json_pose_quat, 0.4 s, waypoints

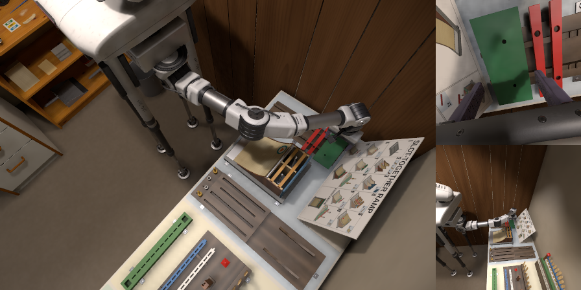R 799 345 45, 0 0 -100, -99 -11 0, 83. Base. Camera 871 -258 1106, -35 20 -91, 67 74 -9
{"arm": {"position": [0.799, 0.345, 0.045], "rotation": [0.001, -0.745, 0.668, 0.000], "gripper": 0.083}, "base": [0.000, 0.000, 0.000]}

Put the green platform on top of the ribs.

{"arm": {"position": [0.799, 0.344, 0.003], "rotation": [0.001, -0.747, 0.664, 0.000]}}
